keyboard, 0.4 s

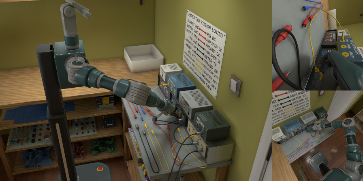R 240 994 1376, 62 76 20, -26 -5 96, 2, tips 18 34 107, 19 57 108, 6 46 62, -10 43 56, -22 42 51. Base. Camera 1031, -1 51 86, 100 1 0

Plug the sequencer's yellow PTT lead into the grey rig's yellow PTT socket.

> a7 f1 s2 x2 thumb 0 -3 3 index 0 2 3 ring 0 0 -1
